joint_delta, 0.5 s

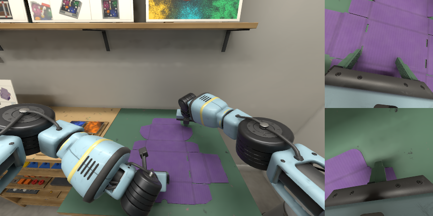R joints 115 1 -105 31 86 -68 44, 736 -123 15, 29 -11 -95, -18 -98 5, 0. L joints 121 18 -114 129 44 -86 118, 432 53 18, 58 0 -82, -1 -100 0, 100. Torso joints 384. Base. Head 2 34. Camera 210 4 486, 83 3 -56, 4 -100 0

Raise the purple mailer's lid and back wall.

R463569665461644506305501 L490502494490494511504501 B500500500 E500500
